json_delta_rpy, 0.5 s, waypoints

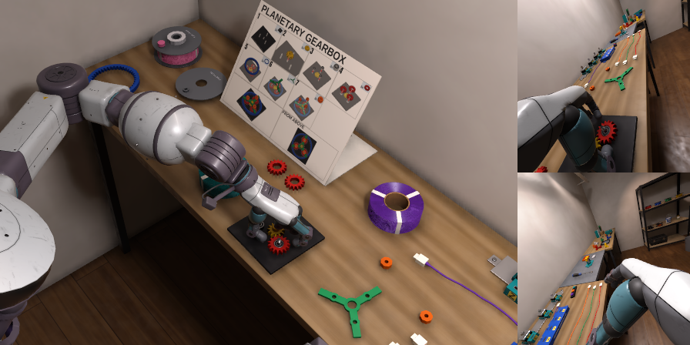R 647 -413 274, 77 14 -62, 16 -99 -2, 119, tips 21 -14 152, 30 130 154, 6 130 155. L 704 142 22, 8 -8 -99, -79 61 -11, 37, tips 22 -17 140, 24 -96 140, 9 -55 81. Base. Camera 318 -625 1143, 27 63 -72, 92 -39 0

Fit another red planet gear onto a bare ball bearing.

{"right": {"position": {"x": 0.0, "y": 0.1, "z": 0.2}}, "left": {"position": {"x": 26.7, "y": 65.9, "z": 37.2}, "rotation": {"roll": 0.2, "pitch": 2.7, "yaw": 29.8}, "grip": 0.30, "thumb": {"thumb_x": 1.0, "thumb_y": -3.0, "thumb_z": -0.7}, "index": {"index_x": -0.9, "index_y": -0.4, "index_z": 1.4}, "middle": {"middle_x": 0.0, "middle_y": 0.1, "middle_z": 11.4}}, "base": {"forward": 0.1, "left": 0.1, "turn_left": 0.0}}
